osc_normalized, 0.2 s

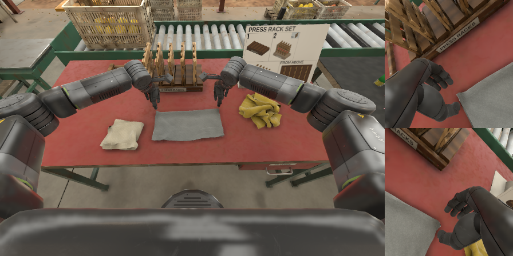R 559 -123 873, -23 -1 -97, 97 5 -23, 37, tips 15 21 124, 21 73 125, 4 73 126, -13 73 121, -28 75 109. L 542 174 873, -23 -1 -97, -97 -5 23, 36, tips 15 -21 124, 21 -72 125, 4 -73 125, -12 -73 122, -28 -75 109. Base. Head 0 57. Camera 69 0 1415, 53 0 -85, 0 -100 0

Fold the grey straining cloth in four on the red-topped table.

[0.003, -0.001, 0.013, 0.005, -0.019, 0.001, 0.24, 0.000, 0.000, 0.000, 0.000, 0.000, 0.000, 0.000, 0.000, 0.000, 0.000, 0.000, 0.000, 0.000, 0.000, 0.000, 0.000, -0.003, 0.021, -0.003, -0.013, -0.001, 0.24, 0.000, 0.000, 0.000, 0.000, 0.000, 0.000, 0.000, 0.000, 0.000, 0.000, 0.000, 0.000, 0.000, 0.000, 0.000, 0.000, 0.000, 0.000, 0.000, 0.000]
